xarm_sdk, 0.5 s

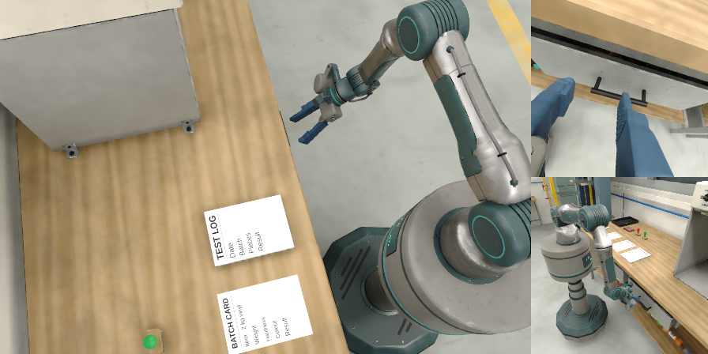R 570 -198 113, 52 50 -69, 70 -71 0, 67. Camera 344 411 1332, 16 -31 -94, -86 -52 2
arm.set_servo_cartesian([570.3, -198.0, 112.7, 179.8, -46.3, 44.5])
arm.set_gripper_position(629)

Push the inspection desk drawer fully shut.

arm.set_servo_cartesian([531.1, -236.1, 172.7, 180.1, -45.9, 44.7])
arm.set_gripper_position(850)
